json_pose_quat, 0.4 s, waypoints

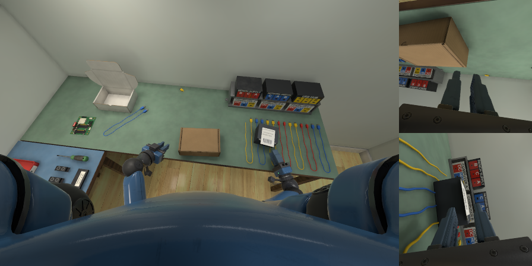R 395 -416 76, 97 23 0, 0 0 100, 30. L 406 181 156, 69 -34 -64, 45 89 0, 20. Base. Head 0 62. Camera 95 0 880, 47 0 -88, 0 -100 0
{"right": {"position": [0.395, -0.416, 0.076], "rotation": [0.438, 0.439, 0.554, 0.555], "gripper": 0.030}, "left": {"position": [0.406, 0.181, 0.156], "rotation": [0.412, 0.210, 0.881, -0.098], "gripper": 0.020}, "base": [0.000, 0.000, 0.000], "head": [0.000, 1.080]}

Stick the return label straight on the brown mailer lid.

{"right": {"position": [0.438, -0.405, 0.076]}}
